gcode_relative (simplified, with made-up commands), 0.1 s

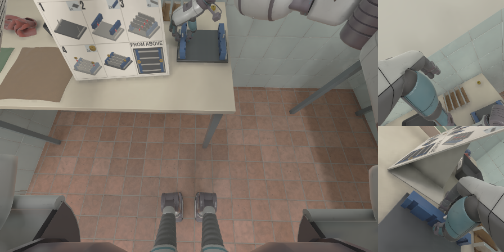R 824 27 49, 16 5 -99, 1 100 6, 19, tips 23 37 153, 29 77 154, 6 77 154. L 866 0 586, 0 0 -100, -100 0 0, 119, tips 22 14 152, 30 -130 154, 6 -130 154. Base. Head 0 69. Camera 183 0 554, 36 0 -93, 0 -100 0

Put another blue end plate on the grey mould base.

T1 G91 G1 X0.1 Y-0.2 Z-1.5 A0.0 B0.0 C0.0 S4.2
